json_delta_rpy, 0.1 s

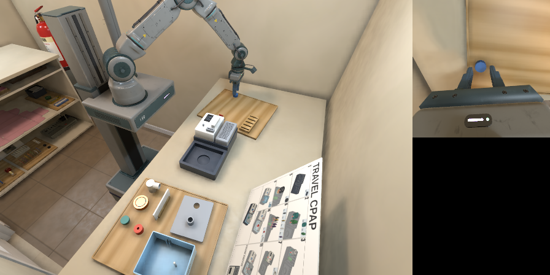R 456 402 46, 0 0 -100, 2 -100 0, 39. Base. Camera 749 -572 679, -32 63 -71, 90 43 -2

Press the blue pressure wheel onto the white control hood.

{"arm": {"position": {"x": 0.9, "y": 0.7, "z": -6.2}, "rotation": {"roll": 0.3, "pitch": 0.3, "yaw": -0.6}}}
